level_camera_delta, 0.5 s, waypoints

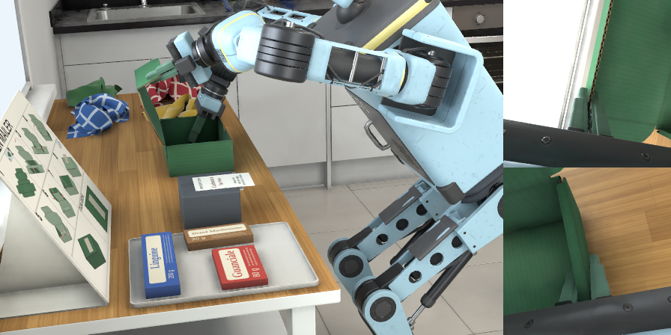R -181 548 1855, -47 88 -9, -16 1 99, 9. L -238 342 1641, -89 41 19, 43 90 7, 2. Base. Camera 570, -1 33 95, 100 5 0

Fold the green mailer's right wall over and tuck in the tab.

R498506500500501502497 L520485500506500465522 B500500500
